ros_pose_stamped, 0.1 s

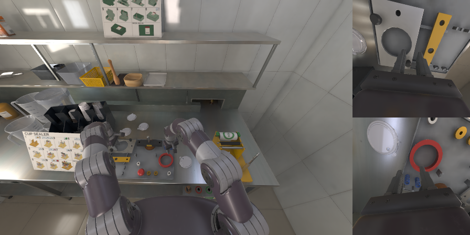R 480 39 113, 0 0 -100, -49 87 0, 44. L 520 463 97, 1 0 -100, -100 2 -1, 29. Base. Camera 26 2 885, 72 0 -69, 0 -100 0
right_pose: {position: {x: 0.4800, y: 0.0393, z: 0.1130}, orientation: {x: -0.252, y: 0.968, z: -0.002, w: 0.001}}
right_gripper: {position: 0.0442}
left_pose: {position: {x: 0.5201, y: 0.4627, z: 0.0972}, orientation: {x: -0.700, y: 0.714, z: -0.005, w: 0.004}}
left_gripper: {position: 0.0293}
base: {forward: 0.0000, left: 0.0000, turn_left: 0.000}

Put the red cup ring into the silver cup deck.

right_pose: {position: {x: 0.4803, y: 0.0395, z: 0.1128}, orientation: {x: -0.252, y: 0.968, z: -0.002, w: 0.001}}
left_pose: {position: {x: 0.5144, y: 0.4637, z: 0.0526}, orientation: {x: -0.700, y: 0.714, z: -0.002, w: 0.007}}
base: {forward: -0.0001, left: -0.0001, turn_left: 0.000}
